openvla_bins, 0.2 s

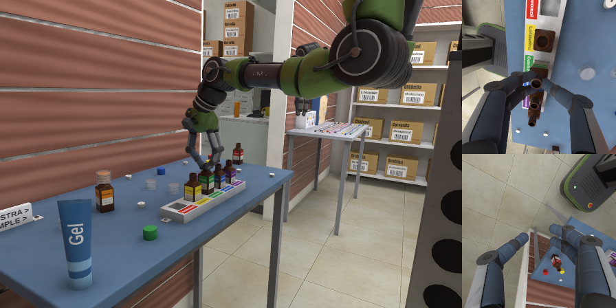R 286 -176 1275, -4 99 14, 4 15 -99, 33, tips 0 -25 146, 12 24 146, -12 24 146. L -68 27 810, 7 98 16, -88 -1 48, 5, tips 0 11 143, 12 -14 145, -12 -9 145. Base. Camera 1091, 4 -98 -22

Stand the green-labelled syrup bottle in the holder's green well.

128 128 128 128 128 128 67 128 128 128 128 128 128 128 128 128 127 133 129 128 128 128 0 128 128 128 128 128 128 128 128 128 128 128 128
